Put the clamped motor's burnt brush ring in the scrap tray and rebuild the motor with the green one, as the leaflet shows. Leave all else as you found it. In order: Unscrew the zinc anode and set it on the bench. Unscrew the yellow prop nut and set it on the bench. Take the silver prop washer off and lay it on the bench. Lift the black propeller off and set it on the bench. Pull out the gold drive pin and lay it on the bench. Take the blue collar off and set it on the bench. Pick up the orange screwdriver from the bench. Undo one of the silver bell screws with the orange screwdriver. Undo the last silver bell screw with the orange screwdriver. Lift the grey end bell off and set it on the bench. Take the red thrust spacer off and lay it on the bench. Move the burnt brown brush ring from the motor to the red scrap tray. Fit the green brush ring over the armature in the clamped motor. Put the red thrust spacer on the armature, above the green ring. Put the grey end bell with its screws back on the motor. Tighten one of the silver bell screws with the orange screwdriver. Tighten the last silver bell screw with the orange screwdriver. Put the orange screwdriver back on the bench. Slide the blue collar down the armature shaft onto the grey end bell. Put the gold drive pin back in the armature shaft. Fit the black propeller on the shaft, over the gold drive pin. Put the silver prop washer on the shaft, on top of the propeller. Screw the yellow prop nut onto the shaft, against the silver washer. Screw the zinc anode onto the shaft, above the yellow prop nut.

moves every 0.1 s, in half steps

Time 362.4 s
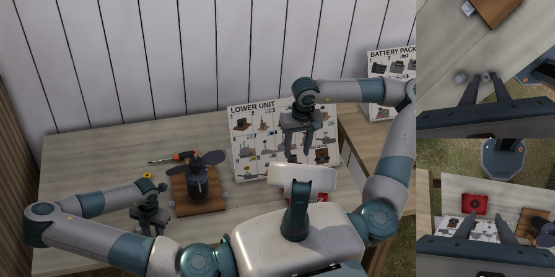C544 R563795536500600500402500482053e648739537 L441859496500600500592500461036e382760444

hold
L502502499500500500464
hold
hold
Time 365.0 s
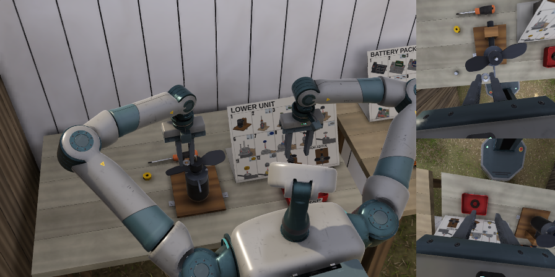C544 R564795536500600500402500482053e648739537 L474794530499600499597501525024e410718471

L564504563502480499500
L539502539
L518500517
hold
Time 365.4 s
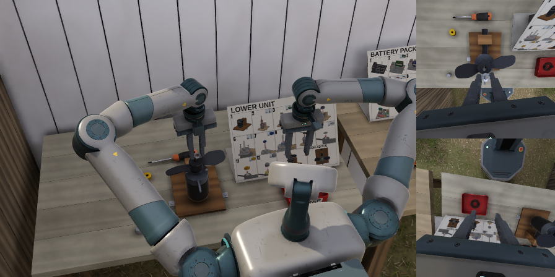C544 R564795536500600500402500482053e648739537 L481795537500600499595500532024e418717480

hold
L498498497502500499500
hold
hold
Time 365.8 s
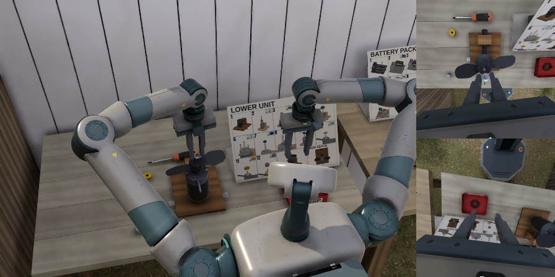C544 R564795536500600500402500482053e648739537 L480795537500600500595500532024e418717479

L495504508
L490510518
L489516524
L491520520
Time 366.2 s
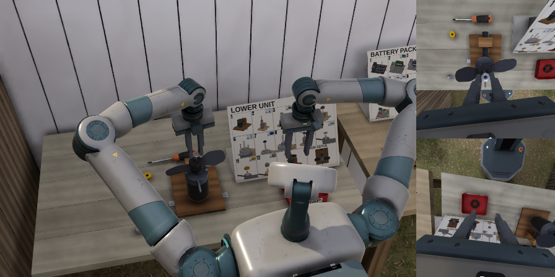C544 R564795536500600500402500482053e648739537 L479797540500600500595500532024e418718480

L495520510
L498520501
L499514498
hold
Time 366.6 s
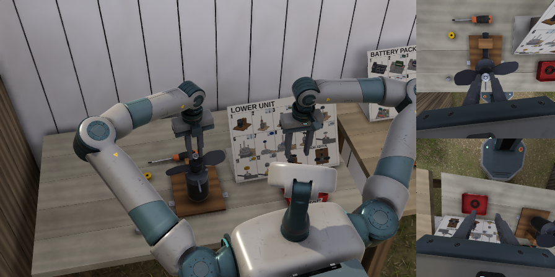C544 R564795536500600500402500482053e648739537 L479800541500600500595500532024e418720482

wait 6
L498500497
hold
hold
hold
L500510496
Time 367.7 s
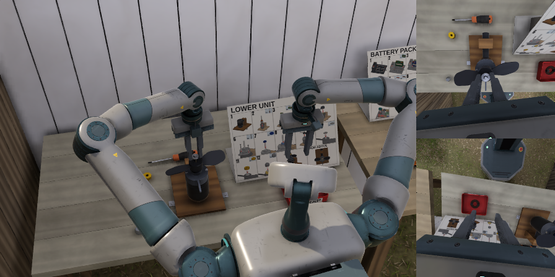C544 R564795536500600500402500482053e648739537 L479800541500600500595500532024e418720482

L501522497
L501530497
L499530498
L499520498
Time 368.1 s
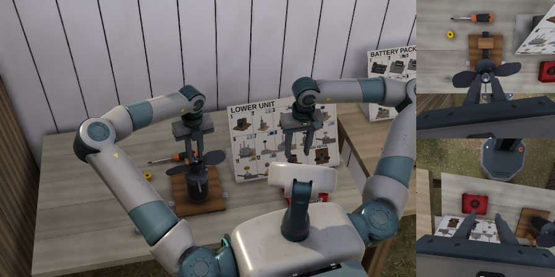C544 R564795536500600500402500482053e648739537 L479804541500600500595500532024e417722483

hold
hold
L500500496500500500513
hold
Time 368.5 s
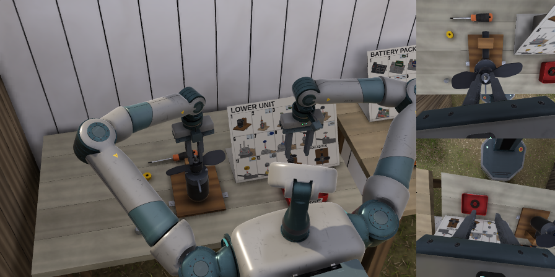C544 R564795536499600500402500482053e648739537 L479805541500600500595500532024e417723483

hold
hold
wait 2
R496498498498502501503 L499498498
R481502500489512505500 L499480498
